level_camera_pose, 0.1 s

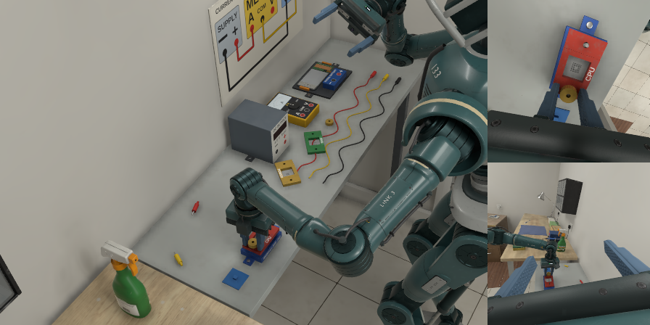R 155 757 1260, -75 7 -65, -62 -40 67, 110. L -76 1166 974, 0 100 0, 89 0 -46, 31. Base. Camera 1214, -6 67 74, 100 9 0
R539689565425507435438460567110 L481792494500600500589500454031 B500500500

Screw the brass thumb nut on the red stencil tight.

L481792494500600500600500505031
